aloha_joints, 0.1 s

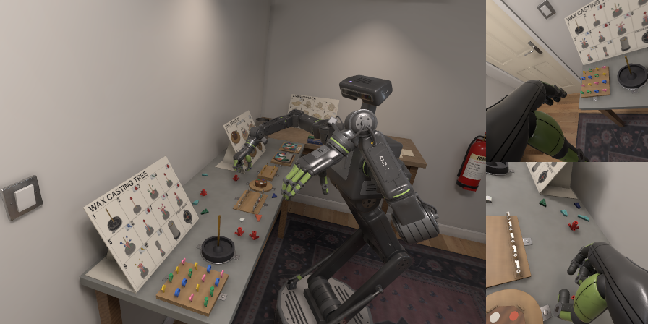R joints 71 84 -82 112 90 -41 12, 438 -318 73, -7 23 -97, 95 31 1, 14, tips 17 26 107, 17 67 108, 6 44 75, -10 40 66, -21 39 60. L joints 83 68 -31 104 78 -109 26, 427 389 360, 1 0 -100, -100 -1 -1, 96, tips 15 12 123, 21 -106 124, 4 -106 125, -13 -107 122, -28 -104 102. Torso joints 420. Base. Camera 753 1029 736, -21 -89 -40, -98 20 7
[1.444, 1.180, -0.541, 1.820, 1.358, -1.909, 0.461, 1.00, 0.015, 0.012, 0.123, 0.021, -0.106, 0.124, 0.004, -0.106, 0.125, -0.013, -0.107, 0.122, -0.028, -0.104, 0.102, 1.231, 1.458, -1.425, 1.960, 1.571, -0.722, 0.214, 0.15, 0.017, 0.026, 0.107, 0.017, 0.067, 0.108, 0.006, 0.044, 0.075, -0.010, 0.040, 0.066, -0.021, 0.039, 0.060, 0.420, 0.000, 0.000, 0.000]

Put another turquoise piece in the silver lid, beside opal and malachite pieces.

[1.444, 1.180, -0.541, 1.820, 1.358, -1.908, 0.460, 1.00, 0.015, 0.012, 0.123, 0.021, -0.106, 0.124, 0.004, -0.106, 0.125, -0.013, -0.107, 0.122, -0.028, -0.104, 0.102, 1.221, 1.455, -1.421, 2.007, 1.248, -0.733, 0.702, 0.15, 0.017, 0.026, 0.106, 0.017, 0.067, 0.107, 0.006, 0.044, 0.075, -0.010, 0.040, 0.066, -0.021, 0.039, 0.059, 0.420, 0.000, 0.000, 0.000]
